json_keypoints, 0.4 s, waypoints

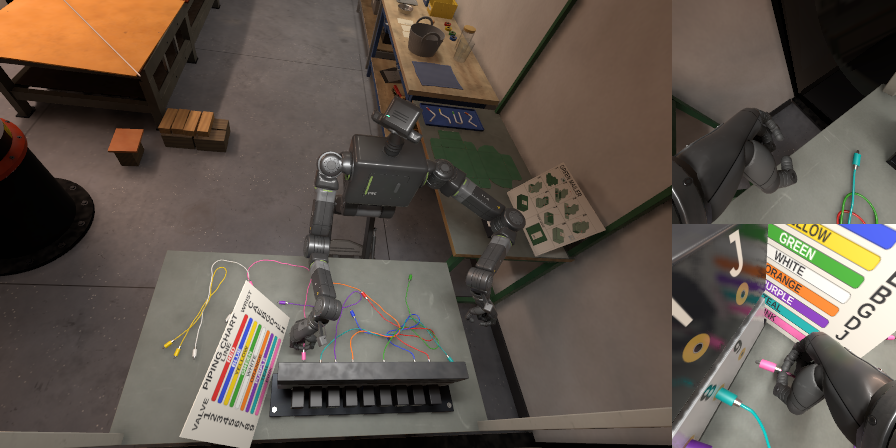R 617 -284 898, 34 22 -91, 0 -97 -23, 0, tips 20 38 106, 19 52 108, 7 45 65, -10 42 57, -21 41 52. L 540 362 963, 29 -19 -94, -24 -96 12, 14, tips 17 -27 106, 17 -68 108, 6 -43 74, -10 -40 66, -22 -39 60. Base. Camera 870 -355 2057, -56 14 -81, 3 99 15
{"right": {"points": [576.5, -309.8, 1007.5, 617.4, -274.2, 900.0, 617.5, -293.6, 895.5], "thumb": [19.9, 38.4, 106.3], "index": [19.2, 51.6, 107.7], "middle": [6.8, 44.6, 64.7], "ring": [-10.1, 42.3, 57.2], "little": [-21.4, 40.8, 51.6]}, "left": {"points": [505.0, 385.2, 1075.8, 536.0, 345.6, 965.5, 544.2, 378.3, 961.4], "thumb": [16.9, -26.5, 106.3], "index": [17.3, -67.9, 107.6], "middle": [5.8, -43.1, 73.9], "ring": [-10.2, -40.0, 66.2], "little": [-21.5, -38.6, 59.5]}, "base": [0.0, 0.0, 0.000]}

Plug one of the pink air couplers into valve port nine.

{"right": {"points": [531.5, -295.0, 1021.5, 572.2, -268.7, 910.4, 572.3, -302.7, 907.6], "thumb": [17.2, 26.4, 106.8], "index": [17.2, 67.5, 107.7], "middle": [6.3, 43.8, 73.0], "ring": [-10.0, 41.3, 64.8], "little": [-21.3, 40.0, 58.7]}, "left": {"points": [504.7, 385.1, 1076.0, 535.8, 345.6, 965.7, 544.1, 378.3, 961.6], "thumb": [17.0, -26.6, 106.5], "index": [17.4, -67.6, 107.5], "middle": [5.7, -43.2, 74.1], "ring": [-10.2, -39.9, 66.1], "little": [-21.3, -38.6, 59.5]}, "base": [-0.1, 0.1, 0.000]}
